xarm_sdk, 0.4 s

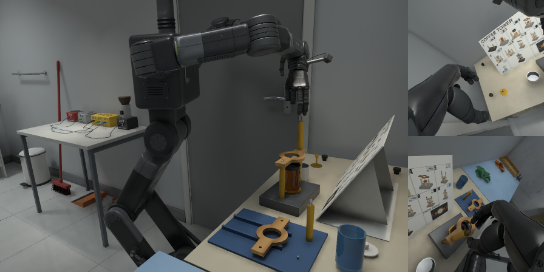R 466 -8 309, 1 0 -100, -4 -100 0, 29, tips 15 25 124, 24 69 126, 7 69 126, -10 40 66, -22 39 60. L 450 289 418, 0 0 -100, -95 30 0, 70, tips 15 -4 124, 24 -89 126, 6 -90 126, -10 -40 66, -22 -39 59. Base. Camera 370 -1037 503, -23 94 -27, 97 23 -5
right.set_servo_cartesian([465.8, -7.5, 309.1, 179.9, -0.4, -2.2])
right.set_gripper_position(253)
right.move_thumb(14.7, 25.1, 124.2)
right.move_index(23.8, 68.6, 125.8)
right.move_middle(6.7, 68.9, 125.6)
right.move_ring(-10.2, 40.4, 65.7)
right.move_little(-21.7, 38.7, 59.5)
left.set_servo_cartesian([449.6, 288.9, 417.9, -179.7, -0.1, -107.4])
left.set_gripper_position(621)
left.move_thumb(14.8, -4.1, 124.4)
left.move_index(23.8, -88.9, 125.9)
left.move_middle(6.2, -89.7, 125.7)
left.move_ring(-10.2, -40.0, 66.0)
left.move_little(-21.5, -39.1, 59.4)
base.move(0.0, 0.0, 0.0)

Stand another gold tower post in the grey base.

right.set_servo_cartesian([465.7, -9.1, 317.0, 179.8, -0.2, -1.2])
right.set_gripper_position(275)
right.move_thumb(14.7, 23.1, 124.2)
right.move_index(23.8, 70.6, 125.8)
right.move_middle(6.8, 69.1, 125.3)
right.move_ring(-10.2, 40.4, 65.9)
right.move_little(-21.5, 38.7, 59.5)
left.set_servo_cartesian([449.8, 289.0, 416.9, -179.8, -0.1, -107.4])
left.set_gripper_position(624)
left.move_thumb(14.9, -4.2, 124.4)
left.move_index(23.8, -89.1, 125.9)
left.move_middle(6.1, -89.9, 125.7)
left.move_ring(-10.2, -40.0, 65.4)
left.move_little(-21.3, -39.1, 59.5)
base.move(-0.1, 0.1, 0.0)
